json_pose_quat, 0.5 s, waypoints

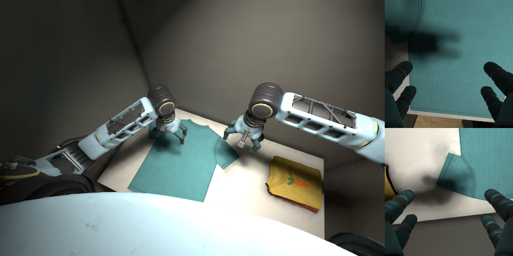R 389 -117 210, -1 0 -100, 34 94 0, 86, tips 19 -50 131, 19 52 131, -19 52 131, -19 -52 131. L 381 153 164, 0 1 -100, -8 -100 -1, 88, tips 19 51 131, 19 -53 132, -19 -53 132, -19 53 131. Base. Camera 119 13 718, 49 10 -87, 19 -98 0
{"right": {"position": [0.389, -0.117, 0.210], "rotation": [0.002, -0.170, -0.985, 0.001], "gripper": 0.086, "thumb": [0.019, -0.050, 0.131], "index": [0.019, 0.052, 0.131], "middle": [-0.019, 0.052, 0.131], "ring": [-0.019, -0.052, 0.131]}, "left": {"position": [0.381, 0.153, 0.164], "rotation": [0.003, -0.999, 0.039, -0.001], "gripper": 0.088, "thumb": [0.019, 0.051, 0.131], "index": [0.019, -0.053, 0.132], "middle": [-0.019, -0.053, 0.132], "ring": [-0.019, 0.053, 0.131]}, "base": [0.000, 0.000, 0.000]}

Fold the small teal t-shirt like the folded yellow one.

{"right": {"position": [0.386, -0.118, 0.180], "rotation": [0.001, -0.228, -0.974, 0.001], "gripper": 0.072, "thumb": [0.019, -0.042, 0.131], "index": [0.019, 0.042, 0.131], "middle": [-0.019, 0.042, 0.131], "ring": [-0.019, -0.042, 0.131]}, "left": {"position": [0.338, 0.113, 0.151], "rotation": [0.000, -0.998, 0.055, 0.000], "gripper": 0.077, "thumb": [0.019, 0.046, 0.131], "index": [0.019, -0.046, 0.132], "middle": [-0.019, -0.046, 0.132], "ring": [-0.019, 0.046, 0.131]}}
